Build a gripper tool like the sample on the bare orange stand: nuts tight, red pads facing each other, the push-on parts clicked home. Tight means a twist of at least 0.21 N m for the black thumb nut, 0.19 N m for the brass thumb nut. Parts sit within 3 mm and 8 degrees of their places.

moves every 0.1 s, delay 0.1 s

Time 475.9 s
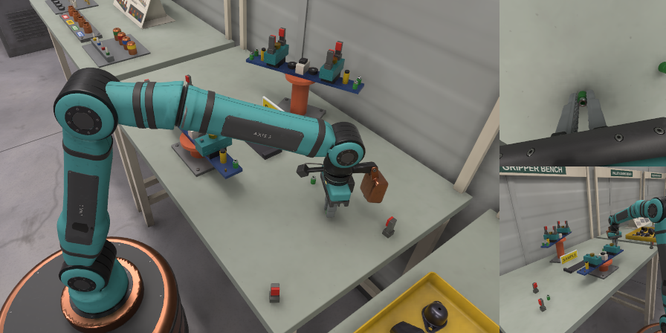C542 R552695418500600500492500600014

R489463504500496500500
R479451506500491500500
R463446511500485500500
R450447515500479500500
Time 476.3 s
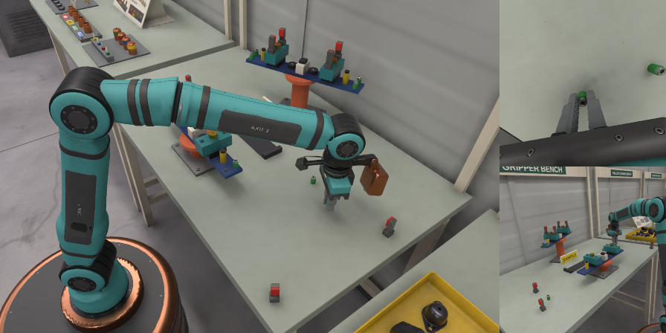C542 R551687419500600500489500599014

R439455519500474500500
R432463521500471500500
R427471522500469500500
R425477522500469500500
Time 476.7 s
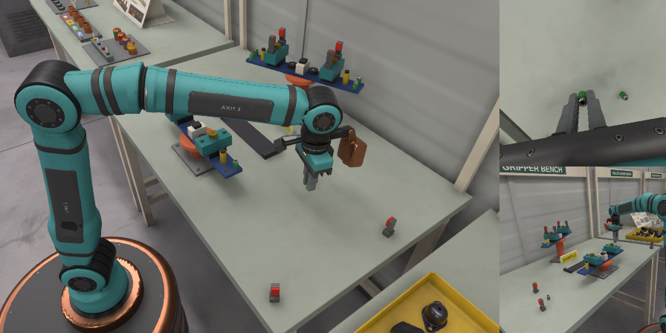C542 R532672425500600500462500593014

R423483523500468501500
R423487523500468501500
R422492523500467501500
R423496523500467500500
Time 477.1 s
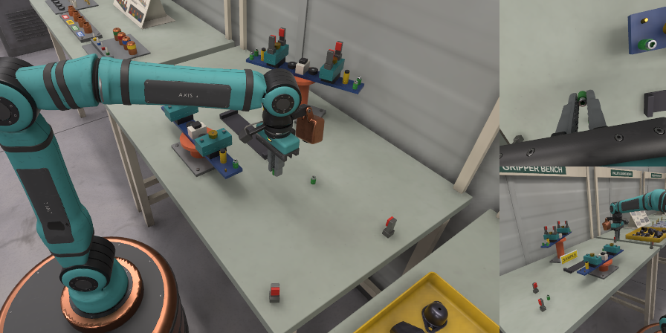C542 R513667430500600500438500578014

R426502522500468500500
R433506520501471501500
R450511514501479501500
R467513509501487501500
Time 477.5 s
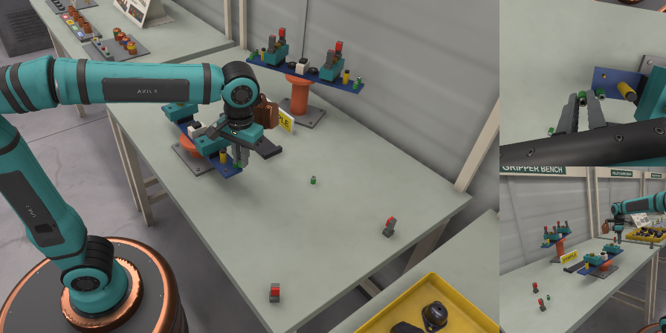C542 R489667438501600499414501550014

R483511504
R492507502500497500500
R497502501
hold
